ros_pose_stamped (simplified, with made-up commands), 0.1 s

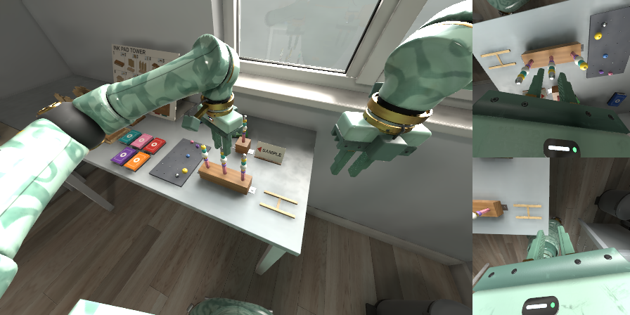R 440 -188 212, 0 1 -100, 0 -100 -1, 26. L 512 94 167, 1 -1 -100, 62 78 0, 28. Base. Camera 205 11 476, 66 9 -74, 14 -99 0
right_pose: {position: {x: 0.4395, y: -0.1877, z: 0.2121}, orientation: {x: -1.000, y: 0.000, z: 0.002, w: 0.003}}
right_gripper: {position: 0.0265}
left_pose: {position: {x: 0.5117, y: 0.0936, z: 0.1668}, orientation: {x: 0.331, y: 0.944, z: -0.001, w: 0.004}}
left_gripper: {position: 0.0283}
base: {forward: 0.0000, left: 0.0000, turn_left: 0.000}

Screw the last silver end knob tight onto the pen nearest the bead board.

right_pose: {position: {x: 0.4396, y: -0.1878, z: 0.2121}, orientation: {x: -1.000, y: 0.000, z: 0.002, w: 0.003}}
left_pose: {position: {x: 0.5123, y: 0.0935, z: 0.1662}, orientation: {x: 0.251, y: 0.968, z: -0.001, w: 0.004}}
